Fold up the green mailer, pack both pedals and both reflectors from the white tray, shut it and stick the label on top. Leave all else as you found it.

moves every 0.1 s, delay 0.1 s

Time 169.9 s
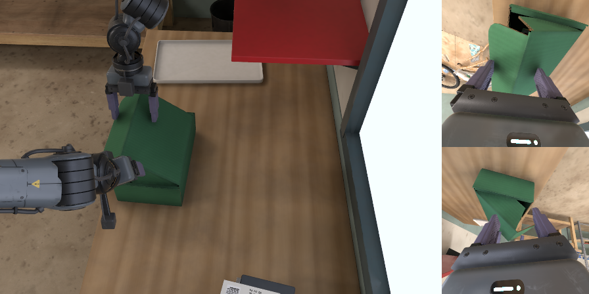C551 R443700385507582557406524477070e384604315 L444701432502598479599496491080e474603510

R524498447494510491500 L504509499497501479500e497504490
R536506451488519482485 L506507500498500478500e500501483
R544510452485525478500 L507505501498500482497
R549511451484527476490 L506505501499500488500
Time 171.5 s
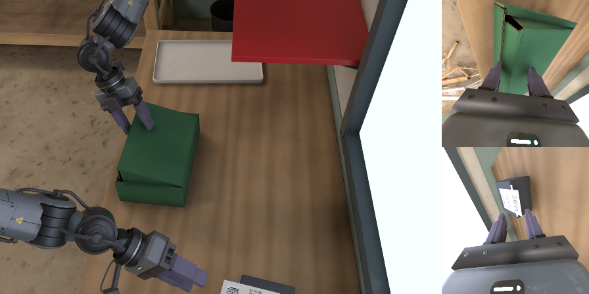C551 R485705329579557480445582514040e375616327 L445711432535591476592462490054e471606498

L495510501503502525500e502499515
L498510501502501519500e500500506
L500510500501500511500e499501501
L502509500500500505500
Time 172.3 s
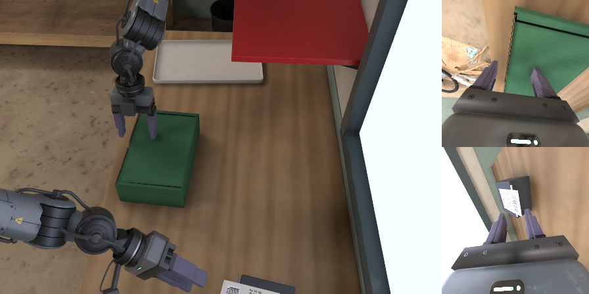C551 R485706329579557480445582514040e375616327 L443716432501598479599496489072e471606504

L511475507500474501500e500497520
L514483510500459501477e492506523
L515487512499453501500e486512524
L517488514499452500467e483514522
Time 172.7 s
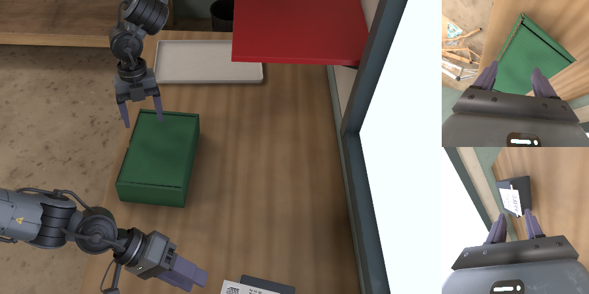C551 R485706329579557480445582514040e375616327 L448707436509598481594498535070e471606513

L518488514500451500500e481516517
L517488514500451501480e478518512
L517488514499452501500e477519508
L516490514499455500500e478519502
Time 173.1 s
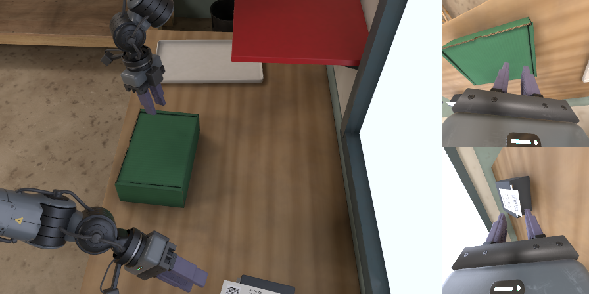C551 R485705329579557480445582514040e375616327 L456701442519598491545499589028e462613521

L509494509500473500500e486512498
L503498502500491500500
hold
hold
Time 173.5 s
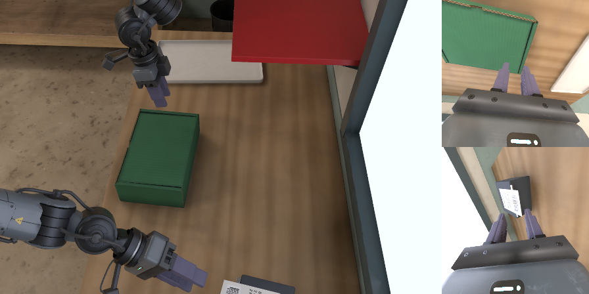C551 R485705329579557480445582514040e375616327 L460699445521598497512500599028e456618522

hold
hold
R514510497500500500505
R526519494
R530520494
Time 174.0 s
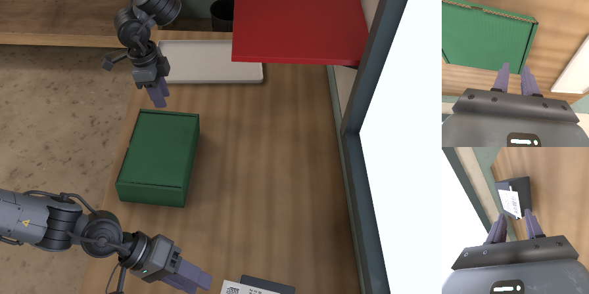C551 R489709328579557480445582514040e377618328 L459699445521598497513500599028e456618522

R525519494500501500460
R517513495500501501460
R509507498500500501460
R503502498500500500460
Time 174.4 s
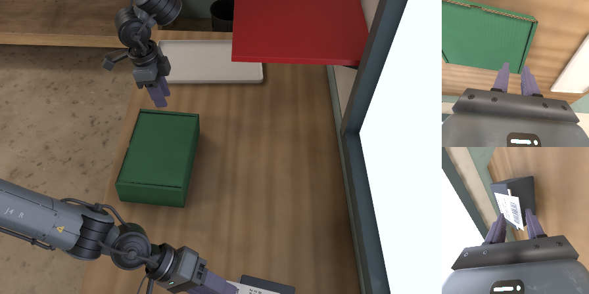C551 R499715325579557479445582515035e388623336 L460699445521598497513500599028e456618522

R500501500500500500472 L499500500
hold
hold
hold
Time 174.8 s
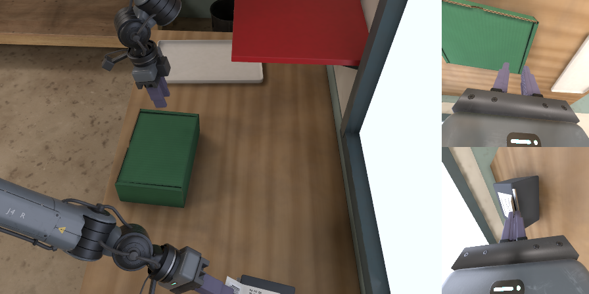C551 R500714325580556479446583514000e389623336 L460699445521598497513500599028e456618522

hold
hold
R495501502
R494494502
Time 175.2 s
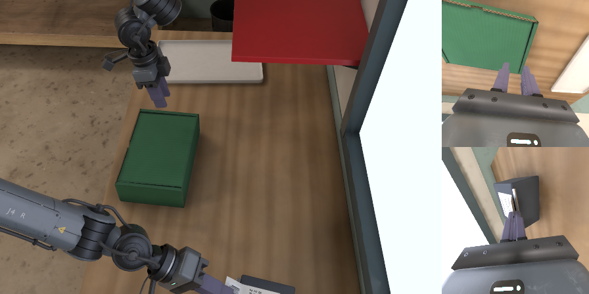C551 R500714325581555479446583514000e389623336 L460699445521598497513500599028e456618522

R491482503
R490472501
R486465502
R481465509500498500500
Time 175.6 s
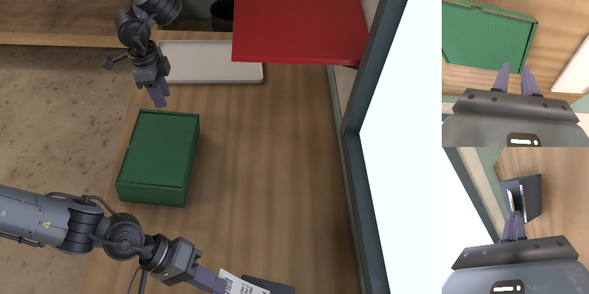C551 R496705326579557479445582515000e383619330 L460699445521598497513500599028e456618522

R478475528501487498500
R478487547502475497500
R476493556502471497500
R475493558503470496500
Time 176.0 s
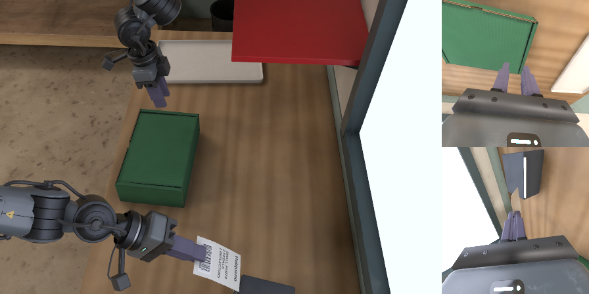C551 R486695341583556500444583502000e374610321 L460699445521598497513500599028e456618522

R475494559503469496500
R475495558502469497500
R476496558502469497500
R477499558503468496500
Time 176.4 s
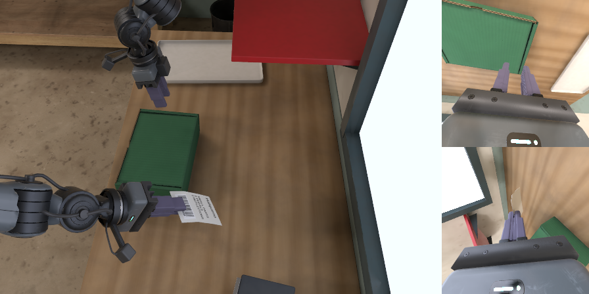C551 R475692367576551539452586481000e373604316 L460699445521598497513500599028e456618522

R478502559503467496500
R478504559503467496500
R479506558503466496500
R480508558503466497500
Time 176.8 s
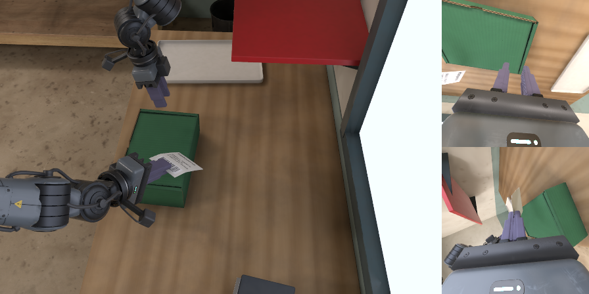C551 R465693393551545573471589465000e381606316 L460699445521598497513500599028e456618522

R480509558502466497500
R481508553502468497500
R489504532502480498500
R497502510
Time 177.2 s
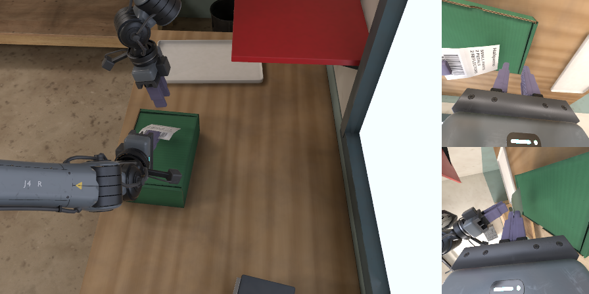C551 R457697416514541590494591460000e399612324 L460699445521598498513500599028e456618522

hold
hold
hold
hold
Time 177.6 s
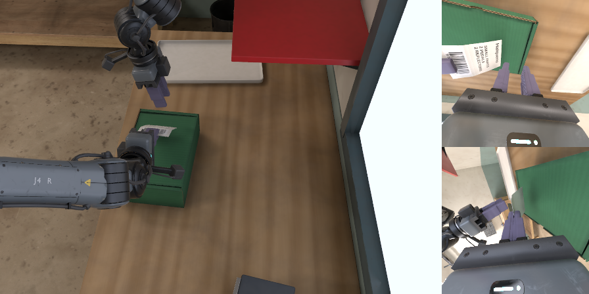C551 R457697417511540591495591460000e402613325 L460699445521598497513500599028e456618522

R500509500
R500519499 L500502498
R499523495501500500500 L500510485
R499523490501500499500 L501518471
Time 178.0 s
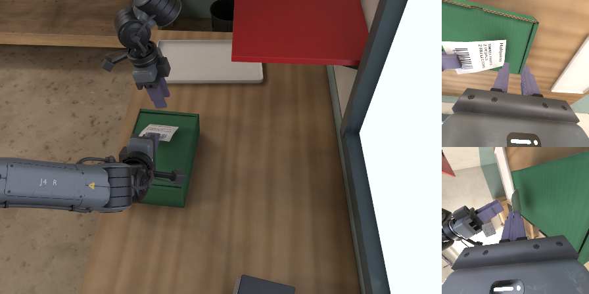C551 R457702416511540591495592460000e403615328 L460700444521598498513500599028e456618521

R499524489502500499500 L501521465
R499523493502500500520 L502522469
R499514498 L501524478e502500473
R500505499500500500500 L500524485e502499479
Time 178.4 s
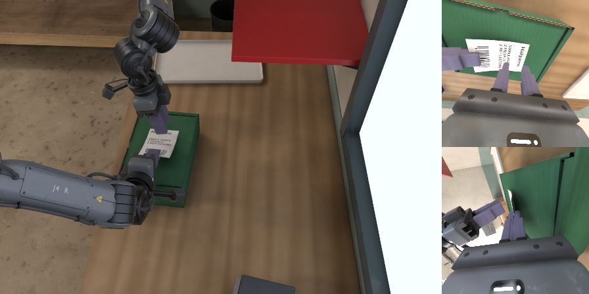C551 R456712413511537592495593463000e407619334 L460710430521598498512500599028e456621508

L500520492
R500500499 L499514498
R499499492 L499507501
R498499482 L499505500
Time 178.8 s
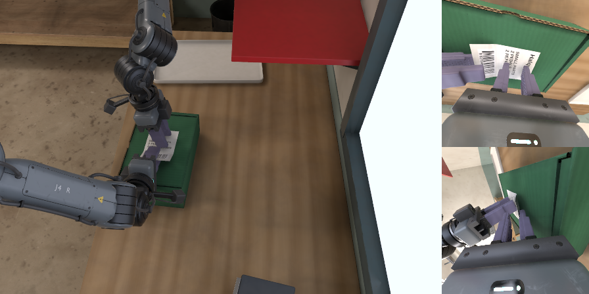C551 R456713412511537592496593463020e408619335 L460716427521598497513500599028e456620502

R496494469 L499497498
R495488459 L498490493
R495482456498500500500 L497489480
R494477460497500500526 L497495471e496501472
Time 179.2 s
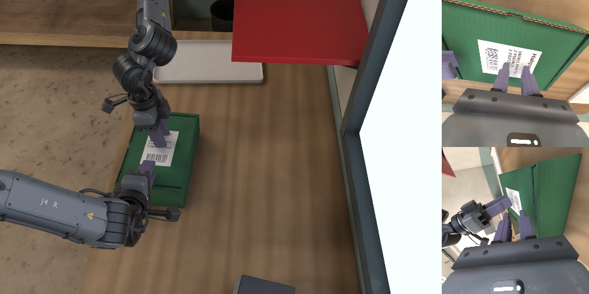C551 R454709398512538592496592462020e406615328 L460714425521598497513500599028e455621502

R490472465498500501500 L497504477e497499475
R488468470499500501540 L499510489
R487465476500500500540 L500511498
R486467479501500500540 L500508499
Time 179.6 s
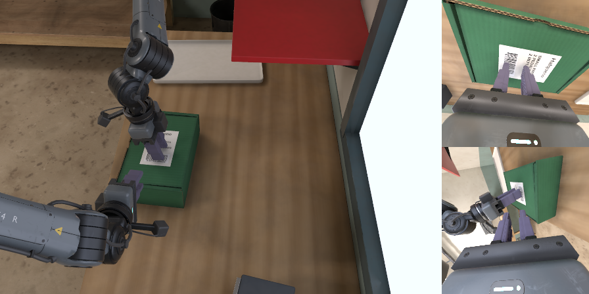C551 R450696383512541590495591459021e398603315 L459716417521598498513500599028e454621492

R491479486501500500540 L500506499
R497493495500499500537
hold
R500500500
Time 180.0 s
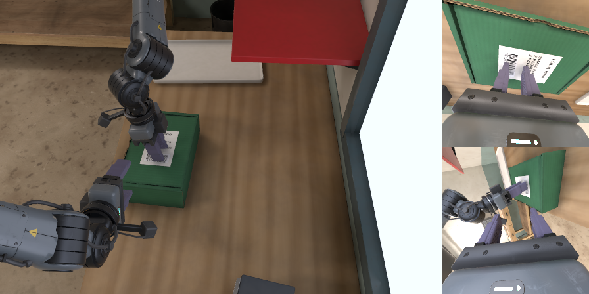C551 R447688378511541591495591459060e393594309 L459716416520598498513500599028e453621492

hold
hold
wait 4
R499499498
R499499497
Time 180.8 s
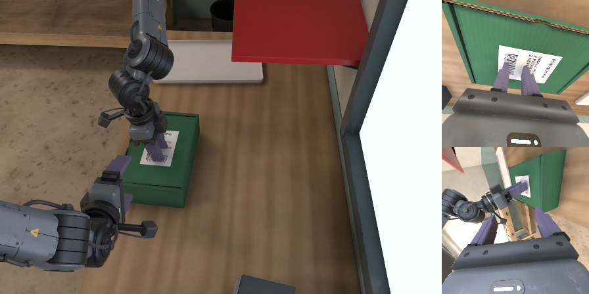C551 R447688378511541591495591459080e393595309 L459716416520598498513500599028e453621492

hold
hold
hold
L500488505500500500507
L501470513500500500529e503501521
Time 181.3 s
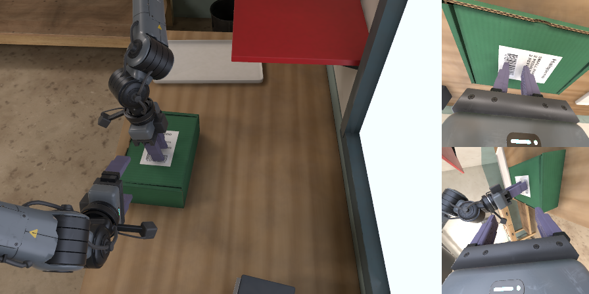C551 R447688378511541591495591459080e393594309 L459716416520598498513500599028e453621492

L504462529e503500534
L506465541500499499540e492506544
L505475536500500500540e483510537
L503484523500500500531e483509523
